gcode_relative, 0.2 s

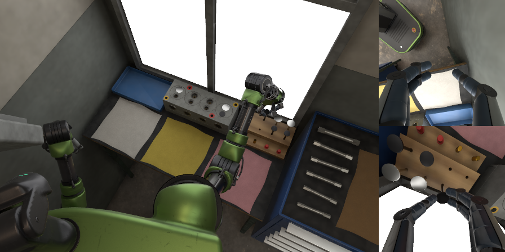R 556 -555 133, 0 0 -100, 1 100 0, 17, tips 0 -18 145, 12 16 146, -12 17 147. L 469 268 164, 0 0 -100, 76 64 0, 40, tips 0 29 146, 12 -28 147, -12 -28 147. Base. Camera -28 -263 1247, 44 4 -90, -6 -100 -7

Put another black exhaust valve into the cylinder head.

T1 G91 G1 X-0.3 Y-0.3 Z18.7 A0.0 B0.0 C0.0 S2.3
T1 M100 (thumb) 0.0 2.0 -1.1
T1 M100 (index) 0.0 -2.2 -1.0
T1 M100 (middle) 0.0 -1.2 -1.0
T2 G91 G1 X0.0 Y0.0 Z0.0 A0.0 B0.0 C0.0 S39.8
